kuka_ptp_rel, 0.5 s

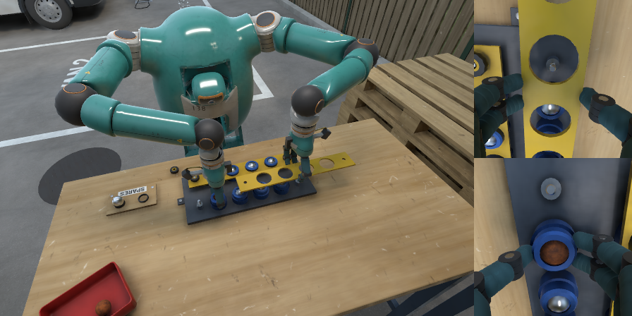R joints 97 39 -85 93 92 -78 -106, 464 -48 895, 0 -1 -100, -100 1 0, 35, tips 0 -27 145, 12 26 147, -12 25 146. L joints 82 59 -64 103 -92 92 61, 462 190 937, -2 1 -100, 100 1 -2, 52, tips 0 34 145, 12 -35 146, -12 -35 146. Torso joints 473. Base. Camera 924 -73 1493, -70 14 -70, 24 97 -5

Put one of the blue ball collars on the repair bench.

R: PTP_REL {A1 3.64, A2 2.13, A3 2.46, A4 2.51, A5 3.57, A6 -3.56, A7 0.99}
R: GRIP(19.1)
R: SET_thumb({thumb_x 0.0, thumb_y 0.5, thumb_z 0.1})
R: SET_index({index_x 0.0, index_y -2.3, index_z -1.1})
R: SET_middle({middle_x 0.0, middle_y -1.9, middle_z -0.3})
L: PTP_REL {A1 0.06, A2 0.07, A3 0.04, A4 0.11, A5 0.02, A6 0.03, A7 0.06}
L: GRIP(36.4)
L: SET_thumb({thumb_x 0.0, thumb_y 1.0, thumb_z 1.0})
